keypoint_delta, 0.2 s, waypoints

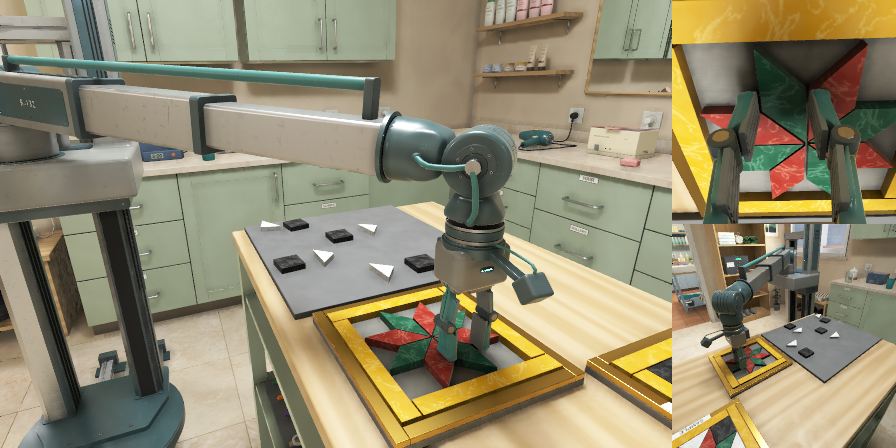R 153 309 424, 0 100 0, -93 0 -37, 37. Base. Camera 346, -1 33 94, 100 3 0

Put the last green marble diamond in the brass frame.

R500500500510500504490500496 B500500500
